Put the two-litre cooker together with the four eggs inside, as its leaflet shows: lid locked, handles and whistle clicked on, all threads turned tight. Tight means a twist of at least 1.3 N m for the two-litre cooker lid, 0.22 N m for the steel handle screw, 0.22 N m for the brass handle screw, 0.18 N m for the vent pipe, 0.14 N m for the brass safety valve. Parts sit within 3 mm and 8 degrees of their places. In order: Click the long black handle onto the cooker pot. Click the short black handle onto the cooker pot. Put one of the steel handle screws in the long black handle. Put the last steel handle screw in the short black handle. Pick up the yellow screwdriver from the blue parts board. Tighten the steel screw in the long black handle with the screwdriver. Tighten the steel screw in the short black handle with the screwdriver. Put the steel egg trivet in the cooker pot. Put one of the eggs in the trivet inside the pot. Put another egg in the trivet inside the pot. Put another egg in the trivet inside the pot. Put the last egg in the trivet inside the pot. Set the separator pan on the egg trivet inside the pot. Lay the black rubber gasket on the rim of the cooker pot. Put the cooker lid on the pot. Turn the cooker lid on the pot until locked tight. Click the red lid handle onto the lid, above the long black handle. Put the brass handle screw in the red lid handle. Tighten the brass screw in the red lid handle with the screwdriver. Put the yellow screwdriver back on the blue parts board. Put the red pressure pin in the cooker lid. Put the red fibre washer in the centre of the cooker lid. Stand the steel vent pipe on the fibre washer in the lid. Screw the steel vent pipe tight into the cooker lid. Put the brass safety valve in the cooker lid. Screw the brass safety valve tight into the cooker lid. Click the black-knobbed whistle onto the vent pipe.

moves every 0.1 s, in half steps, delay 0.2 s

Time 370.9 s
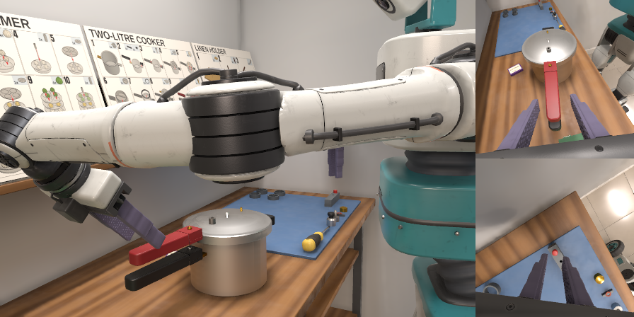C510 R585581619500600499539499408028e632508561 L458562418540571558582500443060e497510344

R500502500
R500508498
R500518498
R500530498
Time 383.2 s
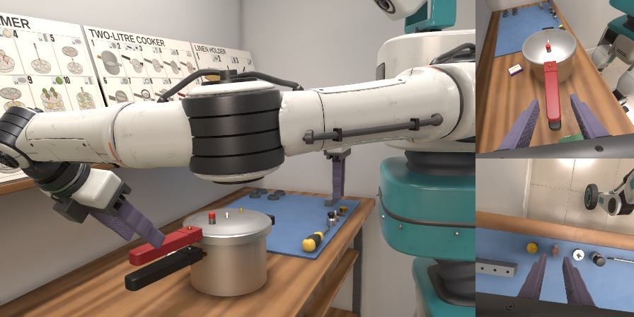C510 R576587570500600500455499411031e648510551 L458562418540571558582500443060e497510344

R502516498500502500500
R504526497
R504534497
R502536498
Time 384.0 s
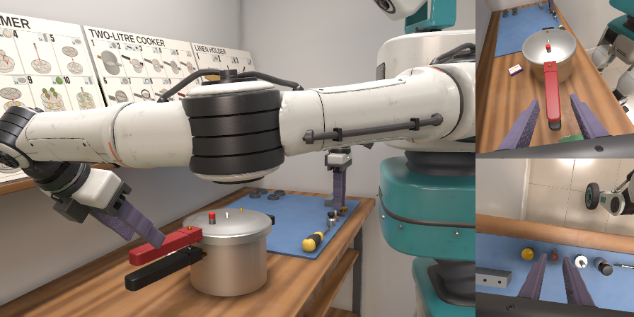C510 R577597569500600500454500411031e647509552 L458562418540571558582500443060e497510344

R500510500
hold
hold
R500500500500500500497
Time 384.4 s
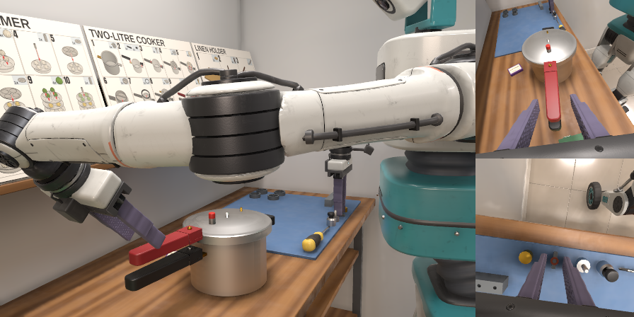C510 R577600569500600500454500411031e646509553 L458562418540571558582500443060e497510344

Re502508498
hold
hold
R500500500500500500497
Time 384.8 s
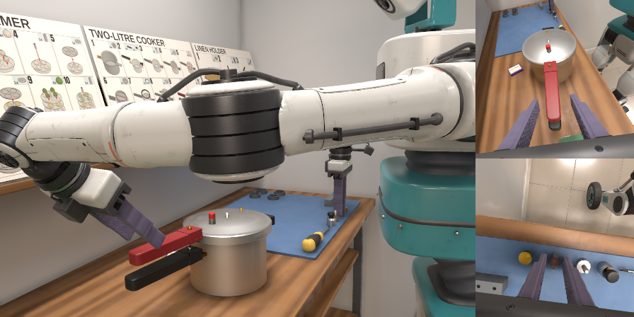C510 R577600569500600500454500411030e647510552 L458562418540571558582500443060e497510344

hold
R500500500500500500497
hold
R500500500500500500497
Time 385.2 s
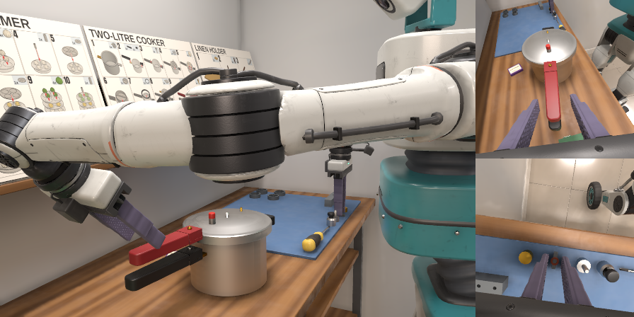C510 R577600569500600501454500411022e647510552 L458562418540571558582500443060e497510344

hold
R500500500500500500497
hold
R500500500500500500497
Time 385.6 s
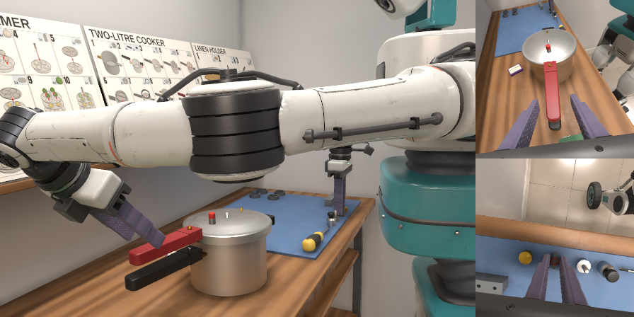C510 R577600569500600501454500411016e647510552 L458562418540571558582500443060e497510344

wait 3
R500490500
R498480498
R490466487500498500500
R478454475500494500500
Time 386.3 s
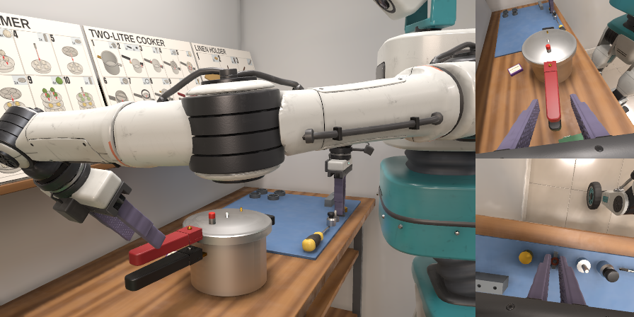C510 R577600569500600501454500411015e647510552 L458562418540571558582500443060e497510344

R464448457500488498500
R447448437498482498500e467504525
R433454424498478500500
R428460415500476500500
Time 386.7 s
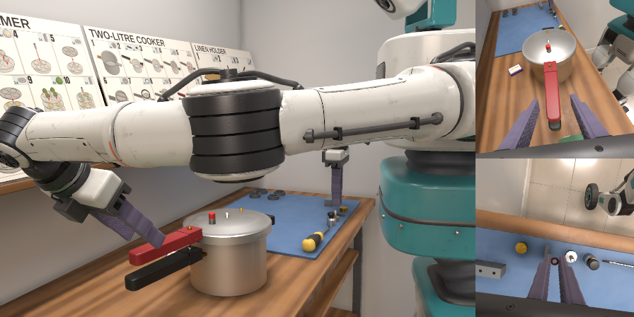C510 R572590564500600501458501409015e645509553 L458562418540571558582500443060e497510344

R425464411500474500500
R425464409498474500500
R425464411498474500500
R425464411498474500500
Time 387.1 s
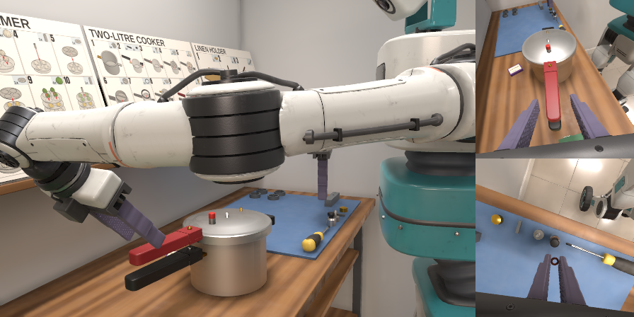C510 R557581546500600501476501403015e630508562 L458562418540571558582500443060e497510344

R425464411498476500500
R423464410498476500500e367470502
R423464410498474500500e367460488
R425464411500474500500e371462475
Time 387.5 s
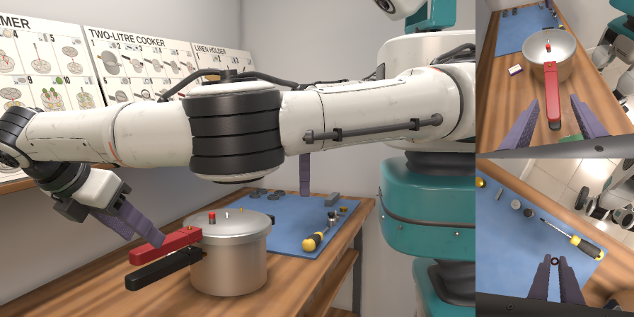C510 R541573527500600501494501400015e603504568 L458562418540571558582500443060e497510344

R425464411500474502500
R425464409498474502500
R425466409498474500500
R423472410498474500500
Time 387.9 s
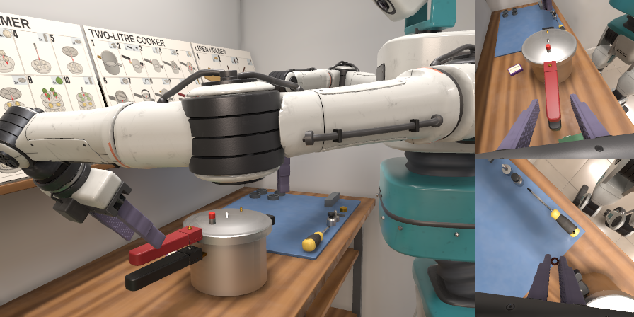C510 R524565507501600501514501401015e574496562 L458562418540571558582500443060e497510344

R423478410498474502500e407482428
R423486410498474502500e414486421
R423494410498474502500e422492416
R425504413498476502500e429502413
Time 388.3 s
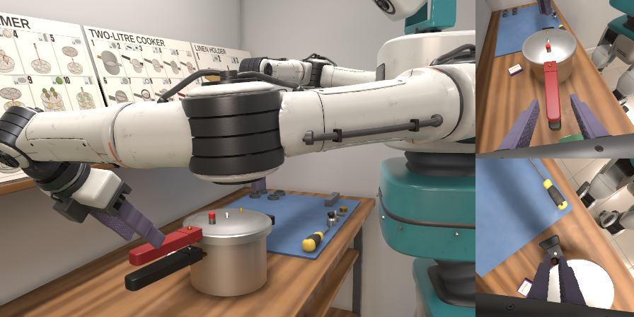C510 R508559487501600501533500406015e550491548 L458562418540571558582500443060e497510344

R435512426500480502500e445506423
R450518444500484502500
R469522468498490502500
R486522488498494502500
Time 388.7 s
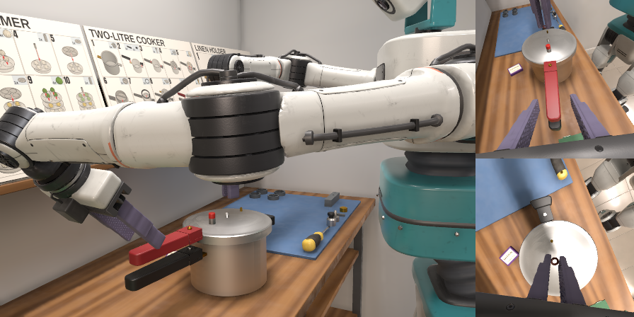C510 R492559468501600501549500413015e535491529 L458562418540571558582500443060e497510344

R494512499
hold
hold
hold
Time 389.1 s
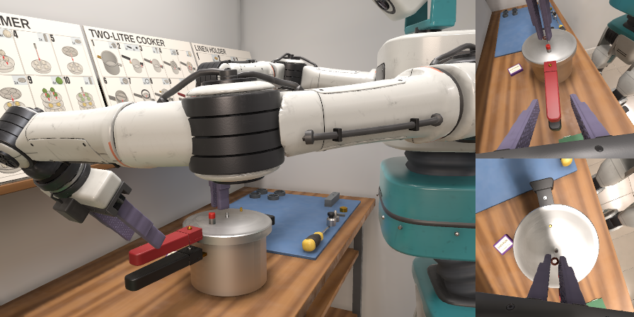C510 R488563464501600500554500416015e532493524 L458562418540571558582500443060e497510344

R506502503
R511502507
R515506508500500502500
R515508508
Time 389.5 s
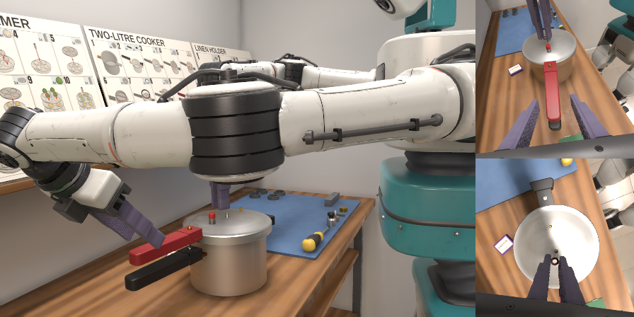C510 R489563464500600500554500416015e532493525 L458562418540571558582500443060e497510344

R511510507
R505510503
hold
hold
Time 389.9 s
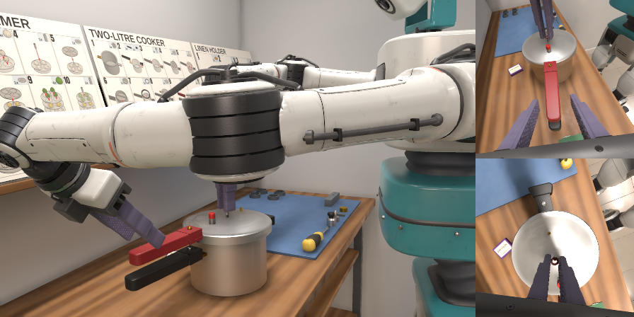C510 R491565466499600500554500416015e533494528 L458562418540571558582500443060e497510344

hold
R500502500
R500506500500500498500
R502512500
R502514498
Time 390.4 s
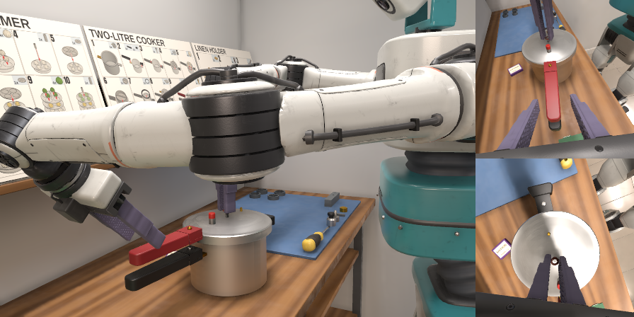C510 R491565466500600500554500416015e533494528 L458562418540571558582500443060e497510344

R500512500
R500508500
R500504500
hold
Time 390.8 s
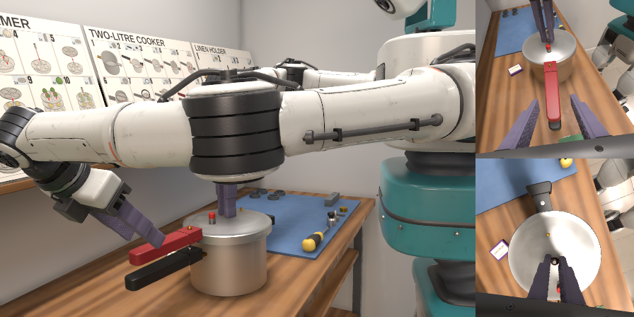C510 R491568466500600500554500416015e533496528 L458562418540571558582500443060e497510344

hold
R500500500500500500511
hold
hold
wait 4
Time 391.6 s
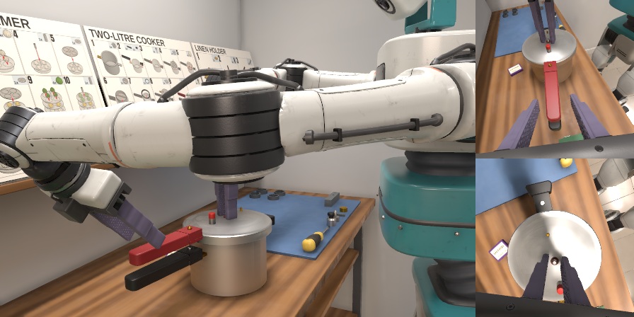C510 R491568466500600500554500416026e533496528 L458562418540571558582500443060e497510344

hold
R500488500 L503506506
R502476502 L504514512500502500500
R510464513500498500500 L509524519
R522458527500494500500 L511530523500502500500
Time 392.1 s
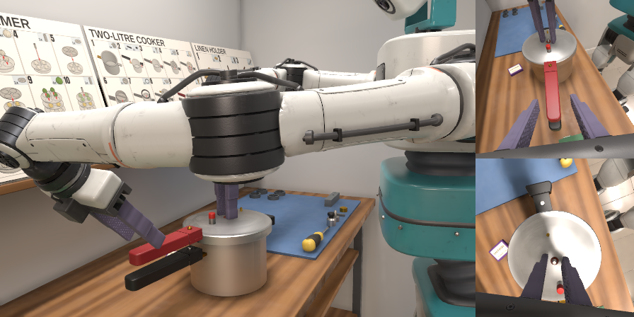C510 R491567466500600500554500416026e533496528 L458562419540571558582500443060e497511344

R541462549500488500500e537476549 L511528525
R560474566500482500516 L511524521
R572490583500480498500 L510518515
R579502592500478498500 L507512509500500500460
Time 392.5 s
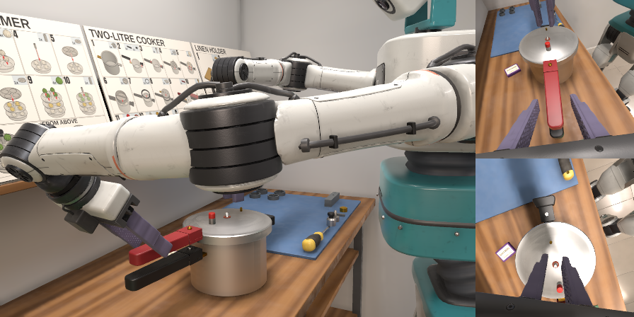C510 R496559471500600500558500418026e538491534 L461568423541571557581500442060e497513346

R582512596500476498500 L503506506500500500460
R582520594500476498500e603516575 L500502502500500500460
R581532592500478498500
R581538590502478498500 L500498498500500500460
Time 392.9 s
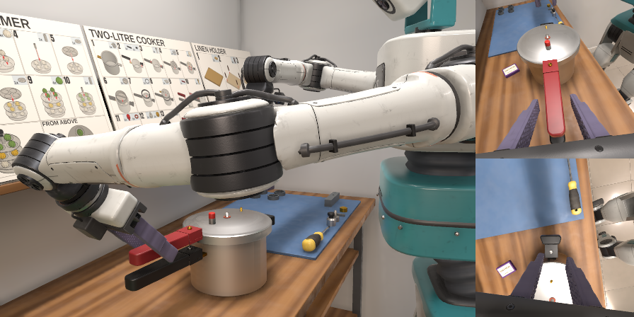C510 R513559491500600499571500429042e556493553 L462571426541571557581500442060e497515346

R581542592502478498500 L500498500500500500469
R579540592502478498500
R579540590502478500500
R579542590502478500500
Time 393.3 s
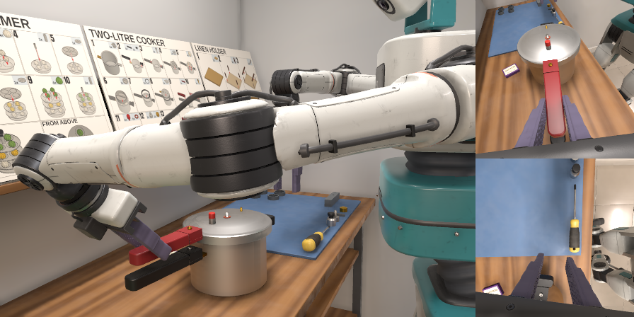C510 R530567510500600499582500442042e582500566 L462571426541571557581500442030e497515346

R579540590502478498500
R579540590500476498500
R579540590500476500500
R579540590502478500500e613512456 Le500498500
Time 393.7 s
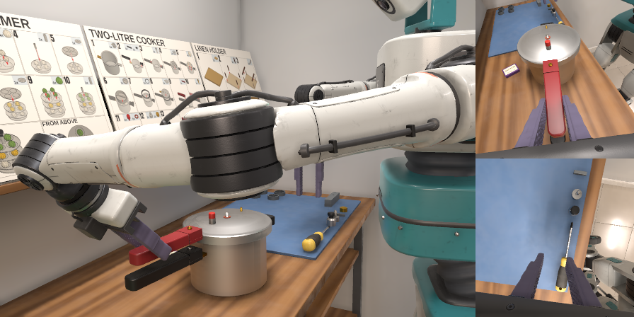C510 R548575530500600499590500456042e614505567 L462571426541571557581500442030e497515346

R572536581502480500500e591514455
R560532570502482500500
R545524550502488500500
R526514531502492500500
